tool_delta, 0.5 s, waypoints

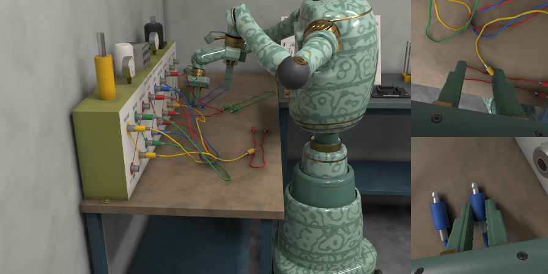R -80 751 2204, -18 90 -40, -91 0 42, 16. L 57 474 1594, -19 98 2, 12 0 99, 34. Base. Camera 1586, -1 39 92, 100 3 0

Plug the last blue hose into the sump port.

R496486456500500500484 L500499500 B500500500
